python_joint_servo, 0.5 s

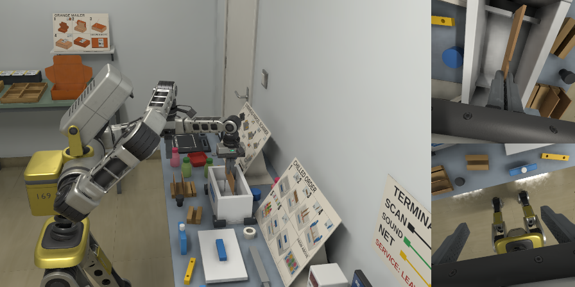R joints 136 11 -95 86 -45 97 -104, 341 11 371, 0 0 -100, 0 -100 0, 110. L joints 93 15 -79 45 83 -100 -61, 599 162 174, 0 1 -100, -100 0 0, 2. Torso joints 423. Base. Camera 280 -1299 1019, 16 89 -44, 99 -16 3
right.servo_j([2.373, 0.195, -1.659, 1.497, -0.790, 1.700, -1.822])
right.gripper.move(0.110)
left.servo_j([1.620, 0.265, -1.383, 0.779, 1.456, -1.753, -1.062])
left.gripper.move(0.002)
torso.move(0.423)
base.move(0.000, 0.000, 0.000)

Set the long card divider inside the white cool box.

right.servo_j([2.375, 0.195, -1.658, 1.493, -0.788, 1.704, -1.823])
left.servo_j([1.528, 0.286, -1.410, 0.822, 1.434, -1.658, -1.043])
left.gripper.move(0.000)
torso.move(0.422)
